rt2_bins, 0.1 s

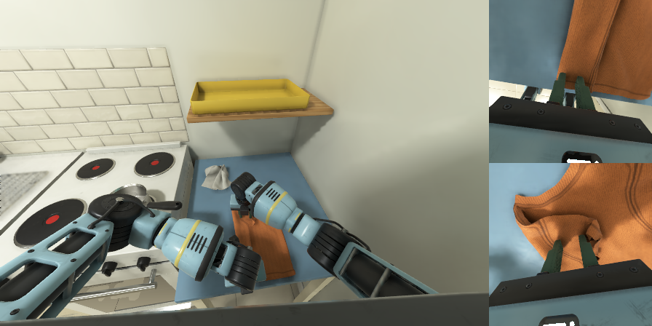R 498 -29 817, 6 -4 -100, -11 -99 3, 30. L 268 -16 817, 17 -3 -99, 9 -99 5, 19. Base. Head -3 40. Camera 101 -4 1448, 76 -4 -64, -5 -100 0

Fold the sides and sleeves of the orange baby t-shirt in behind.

0 128 126 128 128 127 128 160 128 127 128 128 128 128 198 128 128 128 128 128
